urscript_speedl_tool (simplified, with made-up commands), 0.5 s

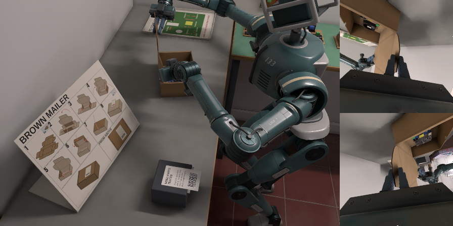R -50 779 1370, -25 54 -80, 95 -1 -31, 13. L -19 777 1061, -43 53 73, -87 0 -50, 10. Base. Camera 946, 1 69 73, 100 -1 0

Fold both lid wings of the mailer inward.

right: speedl(in_tool([-0.004, 0.067, 0.006, 0.88, -0.01, 0.55]), a=5)
right: rq_move(238)
left: speedl(in_tool([-0.003, -0.069, 0.008, -0.86, 0.01, -0.55]), a=5)
left: rq_move(240)
set_base([0.000, 0.000, 0.000])
